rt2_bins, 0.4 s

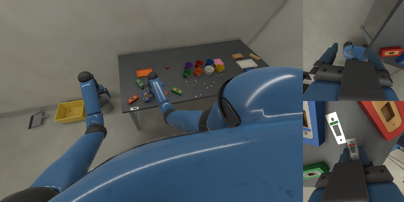R 553 -236 12, 0 0 -100, -100 -9 0, 33. L 604 160 125, 0 0 -100, 0 -100 0, 94. Camera 90 -26 788, 45 -19 -87, -40 -92 0

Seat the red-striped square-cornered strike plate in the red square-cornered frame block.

0 128 128 128 127 128 128 182 128 128 128 128 128 128 0
